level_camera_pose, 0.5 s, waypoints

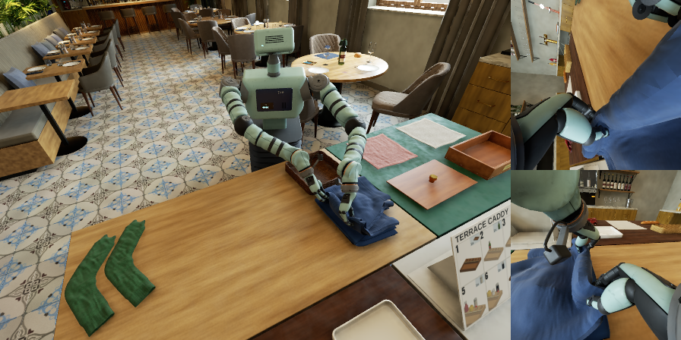R 255 779 783, 64 77 -3, -15 9 -99, 2, tips 11 35 103, 18 49 107, 4 51 105. L 325 778 635, 42 84 -34, 67 -4 74, 3, tips 15 -31 105, 18 -46 106, 8 -47 105. Base. Camera 853, -4 62 78, 100 6 0
R564695446564577497485509401002t500500500i500500500m500500500 L581695409542584466567496574003t500500500i500500500m500500500 B500500500

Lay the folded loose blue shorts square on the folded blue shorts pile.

R563696445564577497485509401000t507533480i497471484m500488494 L580696408542584466567496574000t503463478i497527485m497512493
